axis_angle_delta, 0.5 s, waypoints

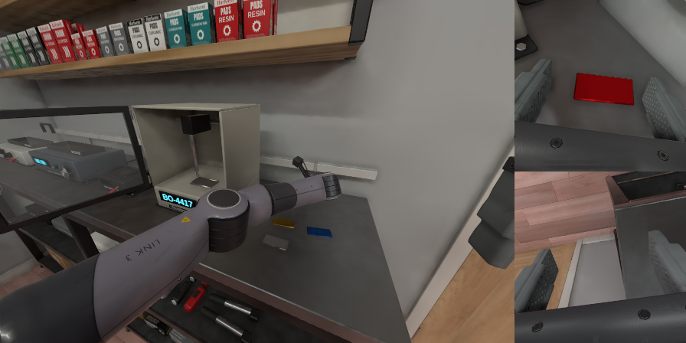R 320 -158 228, 0 0 -100, 0 100 0, 94. L 701 151 21, 59 62 -51, 73 -69 0, 94. Camera 144 36 342, 84 35 -40, 39 -92 0

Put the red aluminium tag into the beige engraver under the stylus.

right position: 0.0 0.0 0.0
left position: -0.1 0.1 -0.5; rotation: 0.65 -0.59 0.48 0.3; gripper: 5.4
